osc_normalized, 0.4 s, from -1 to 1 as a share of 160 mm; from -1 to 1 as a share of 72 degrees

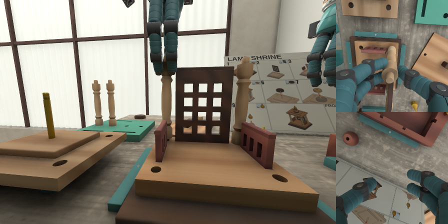R 399 -404 151, 0 0 -100, -22 98 0, 45, tips 0 -32 145, 12 30 146, -12 30 146. L 401 -41 166, -1 1 -100, 97 -25 -2, 12, tips 0 14 145, 12 -14 146, -12 -15 146. Base. Camera 183 -13 117, 98 -14 -14, -14 -99 0

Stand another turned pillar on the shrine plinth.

[0.000, 0.000, 0.000, 0.000, 0.000, 0.000, 0.28, 0.000, 0.000, 0.000, 0.000, 0.000, 0.000, 0.000, 0.000, 0.000, 0.006, 0.012, -0.082, 0.000, 0.000, 0.000, 1.00, 0.000, 0.000, 0.000, 0.000, 0.000, 0.000, 0.000, 0.000, 0.000, 0.000, 0.000, 0.000]
